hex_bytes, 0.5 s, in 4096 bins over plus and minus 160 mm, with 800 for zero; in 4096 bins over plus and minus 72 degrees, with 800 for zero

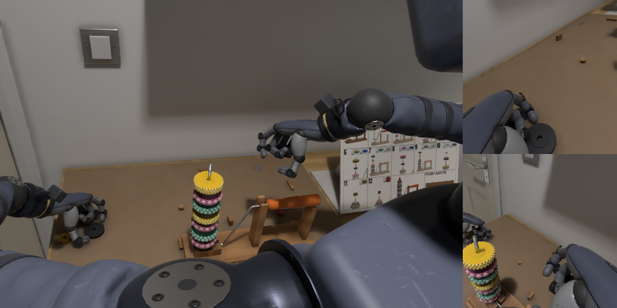R 129 425 561, -37 89 -25, -56 0 83, 26, tips 16 18 106, 16 76 108, 6 43 74, -10 40 66, -21 39 60. L -250 656 557, 44 89 -12, -26 0 -97, 33, tips 15 -13 114, 15 -79 114, 6 -44 73, -10 -40 65, -21 -39 59. Base. Camera 670, 7 58 81, 99 -11 0

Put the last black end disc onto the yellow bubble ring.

800800800800800800B9C8008008008008008008008008008008008008008008007FB7FD832800800800B168097E27BA8098217C380080081680080080D800800800800800800
